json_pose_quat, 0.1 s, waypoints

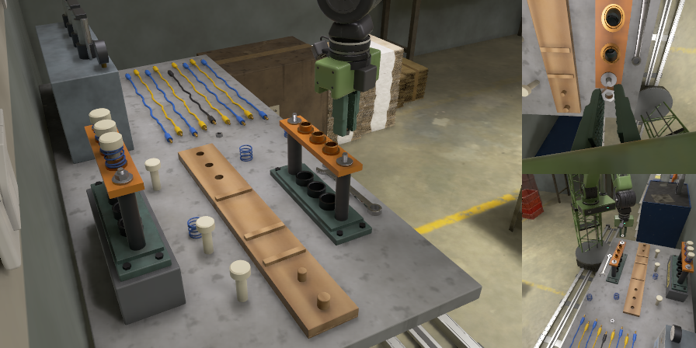R 806 -77 200, 0 0 -100, -45 -90 0, 16. Base. Camera 660 679 600, 32 -79 -53, -94 -35 -4
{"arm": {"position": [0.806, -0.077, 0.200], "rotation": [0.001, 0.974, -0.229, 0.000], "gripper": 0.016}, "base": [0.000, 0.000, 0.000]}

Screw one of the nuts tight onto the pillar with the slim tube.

{"arm": {"position": [0.804, -0.074, 0.187], "rotation": [0.001, 0.977, -0.214, 0.001], "gripper": 0.008}}
